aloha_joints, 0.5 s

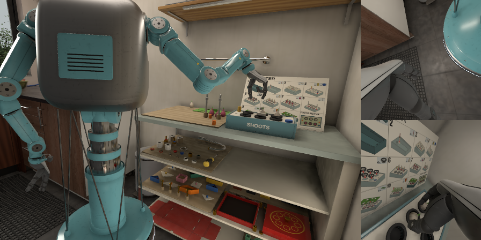R joints -20 37 74 99 13 -96 47, 110 -754 917, 0 -1 -100, -27 -96 1, 27, tips 15 18 125, 15 76 126, 6 43 74. L joints -17 27 -38 58 -10 -25 49, 28 340 444, -54 17 -83, -84 -1 54, 96, tips 15 12 123, 21 -106 124, 4 -106 125. Torso joints 294. Base. Camera -840 -263 1007, 97 -10 -23, -9 -100 4
[-0.289, 0.475, -0.656, 1.012, -0.178, -0.441, 0.859, 1.00, 0.015, 0.012, 0.123, 0.021, -0.106, 0.124, 0.004, -0.106, 0.125, -0.348, 0.654, 1.287, 1.735, 0.222, -1.678, 0.828, 0.28, 0.015, 0.018, 0.125, 0.015, 0.076, 0.126, 0.006, 0.043, 0.074, 0.294, 0.000, 0.000, 0.000]

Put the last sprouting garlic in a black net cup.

[-0.290, 0.476, -0.656, 1.015, -0.178, -0.442, 0.859, 1.00, 0.015, 0.012, 0.123, 0.021, -0.106, 0.124, 0.004, -0.106, 0.125, -0.202, 0.672, 0.948, 1.872, 0.141, -1.802, 1.029, 0.28, 0.015, 0.017, 0.125, 0.015, 0.077, 0.126, 0.006, 0.043, 0.074, 0.294, 0.000, 0.000, 0.000]
